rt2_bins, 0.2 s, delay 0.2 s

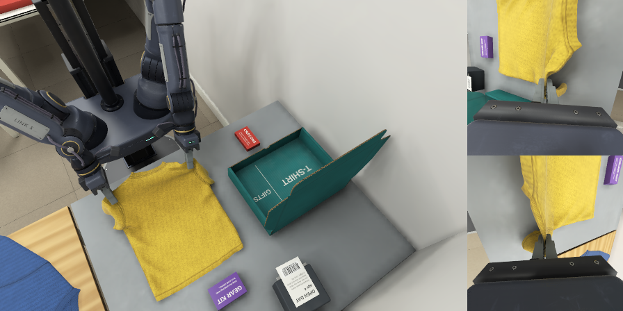R 386 -138 117, 46 5 -88, 89 0 47, 3. L 401 125 114, 46 -23 -86, -88 0 -47, 4. Base. Camera 887 -8 985, -43 27 -86, 53 85 0

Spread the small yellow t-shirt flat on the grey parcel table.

0 117 128 115 127 133 128 254 118 128 115 126 133 128 250 128 128 128
